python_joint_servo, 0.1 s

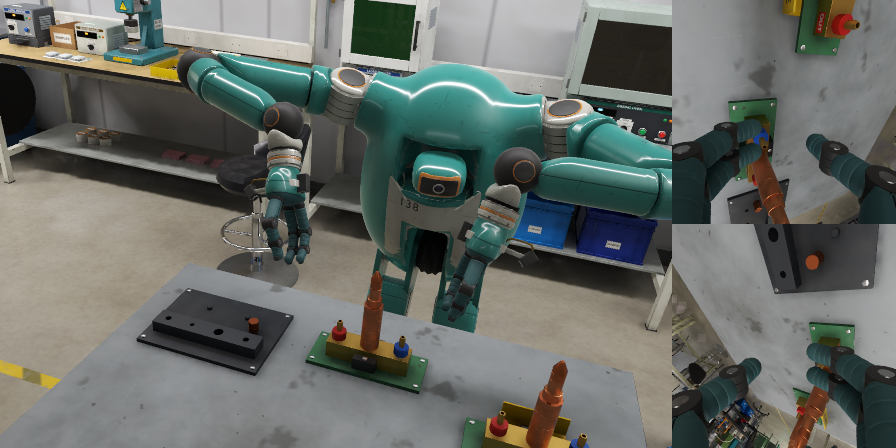R joints 85 85 -68 130 -111 55 82, 487 -193 173, 56 28 -78, -83 21 -52, 39, tips 0 -28 145, 12 27 147, -12 27 147. L joints 86 60 -61 118 -108 77 78, 496 100 150, 41 -21 -89, 91 6 41, 38, tips 0 28 145, 12 -27 147, -12 -27 146. Torso joints 469. Base. Camera 1267 120 681, -85 -25 -47, -31 95 6
right.servo_j([1.488, 1.486, -1.182, 2.269, -1.932, 0.966, 1.430])
right.gripper.move(0.039)
right.move_thumb(0.000, -0.028, 0.145)
right.move_index(0.012, 0.027, 0.147)
right.move_middle(-0.012, 0.027, 0.147)
left.servo_j([1.494, 1.048, -1.062, 2.057, -1.893, 1.347, 1.366])
left.gripper.move(0.038)
left.move_thumb(0.000, 0.028, 0.145)
left.move_index(0.012, -0.027, 0.147)
left.move_middle(-0.012, -0.027, 0.146)
torso.move(0.469)
base.move(0.000, 0.000, 0.000)

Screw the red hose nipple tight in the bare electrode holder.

right.servo_j([1.489, 1.485, -1.182, 2.269, -1.932, 0.968, 1.431])
right.move_index(0.012, 0.028, 0.146)
left.servo_j([1.414, 1.184, -1.008, 2.202, -2.002, 1.238, 1.406])
left.gripper.move(0.039)
left.move_thumb(0.000, 0.029, 0.145)
left.move_index(0.012, -0.027, 0.146)
left.move_middle(-0.012, -0.027, 0.147)
